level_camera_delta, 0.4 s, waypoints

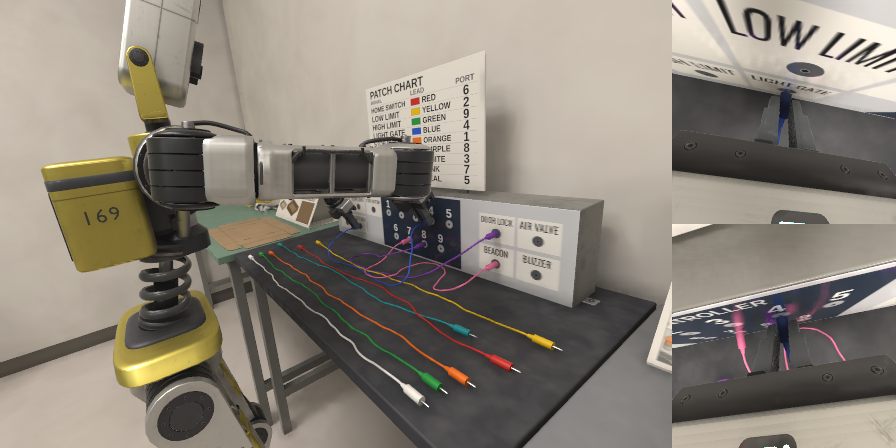R 220 237 834, 47 83 30, 54 0 -84, 12. L 36 312 1133, 46 84 28, 52 0 -85, 12. Base. Camera 371, -3 26 97, 99 12 0

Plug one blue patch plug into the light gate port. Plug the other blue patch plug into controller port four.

R513499504501502498488 L511499509501499498488 B500500500
